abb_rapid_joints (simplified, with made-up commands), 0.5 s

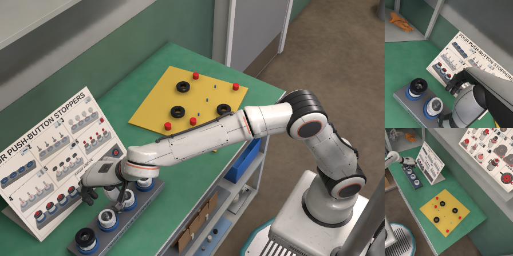R joints -46 26 82 -45 50 40, 611 472 119, 3 1 -100, 98 18 4, 69, tips 22 21 177, 34 112 178, 9 111 178, -14 57 94, -30 55 85. Torso joints 373. Base. Camera 15 884 1201, 38 -56 -74, -83 -56 0
MoveAbsJ [-45.5,25.7,82.2,-44.8,50.0,39.7], v10, fine, tool0;
g_MoveTo 69.3;
Set_thumb [21.6,20.9,176.7];
Set_index [33.8,111.6,177.9];
Set_middle [9.0,111.4,177.7];
Set_ring [-13.9,56.7,93.9];
Set_little [-29.9,55.5,84.7];
Set_torso [373.0];
Set_base [0.0,0.0,0.0];

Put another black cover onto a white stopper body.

MoveAbsJ [-35.9,14.9,97.1,-40.6,42.2,35.6], v300, fine, tool0;
g_MoveTo 69.7;
Set_thumb [21.6,20.2,176.7];
Set_index [33.8,111.7,177.9];
Set_middle [8.9,112.2,177.7];
Set_ring [-14.0,56.7,94.0];
Set_little [-30.0,55.6,83.9];
Set_base [0.1,0.2,0.0];
